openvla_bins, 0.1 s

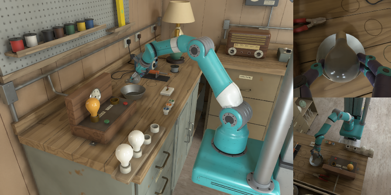R -64 -107 1253, -42 54 73, 57 -47 67, 51, tips 0 -35 122, 10 31 123, -10 31 123. Camera 1500, 0 -88 -47

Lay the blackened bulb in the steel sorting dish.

128 133 131 125 132 134 89 128 128 128 128 128 128 128 128 128
